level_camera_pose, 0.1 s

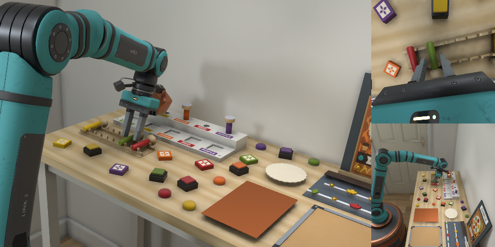R -131 547 1261, -21 94 -27, -80 0 61, 34. Base. Camera 1380, 2 37 93, 100 -5 0
R467637565479594473420500561034 B500500500

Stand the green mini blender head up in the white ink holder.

R467638565479594473420500561034
